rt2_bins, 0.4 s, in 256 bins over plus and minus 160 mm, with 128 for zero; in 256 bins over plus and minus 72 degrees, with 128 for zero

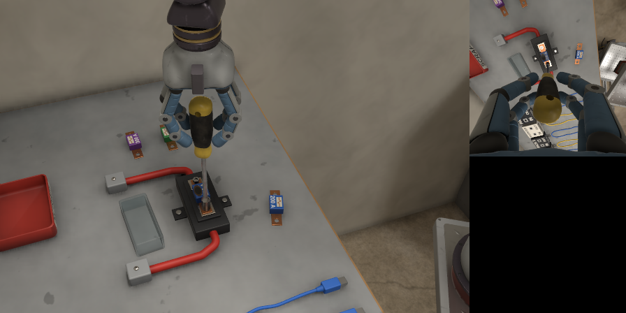R 816 30 212, 0 0 -100, -97 -25 0, 28, tips 19 -22 147, 18 22 147, -18 22 147, -18 -22 147. Base. Camera 643 572 715, 16 -69 -70, -97 -23 0

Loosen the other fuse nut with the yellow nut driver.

0 128 128 128 128 128 141 234 128 134 126 128 120 126 128 120 126 128 135 126 128 128 128
